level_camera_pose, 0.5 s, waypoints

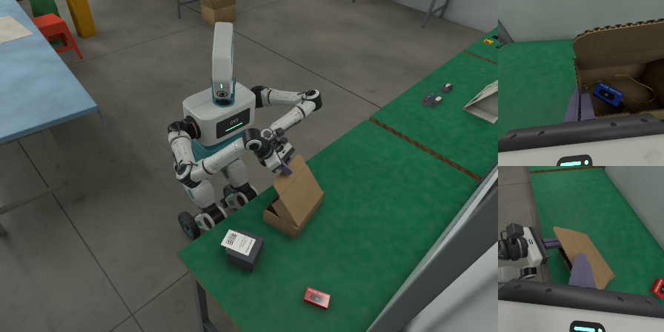R 198 939 897, 59 78 19, 29 1 -96, 0. L 290 1088 992, 68 55 -48, -57 -2 -82, 2. Base. Camera 2004, 3 71 70, 100 -4 0
R550735474559578519529501404000 L572772498568555452443498418002 B500500500

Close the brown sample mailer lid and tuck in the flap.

R548746480558579520533500406000 L572772498568554452443498418000
